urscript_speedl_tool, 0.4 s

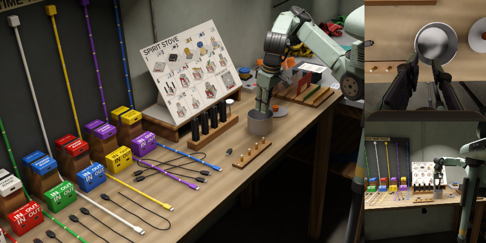R 239 719 1359, -12 99 12, 67 -1 74, 24. Base. Camera 1703, -4 49 87, 100 8 0

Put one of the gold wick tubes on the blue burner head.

speedl(in_tool([-0.091, -0.132, 0.094, 0.02, 0.02, -0.04]), a=5)
rq_move(204)
set_base([0.000, 0.000, 0.000])
